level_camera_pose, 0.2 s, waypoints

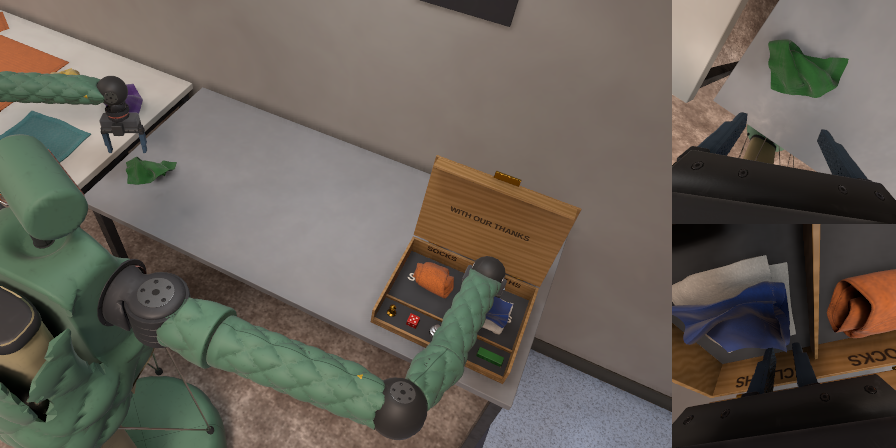R 480 1392 903, 19 91 37, -89 0 46, 24. L -625 1295 1343, 1 99 -14, 100 0 4, 98. Base. Camera 2258, 3 78 63, 100 -4 0
R620848476519591537411500546024 L344824586501599486600500504098 B500500500

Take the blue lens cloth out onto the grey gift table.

R620849476519591537411500546024
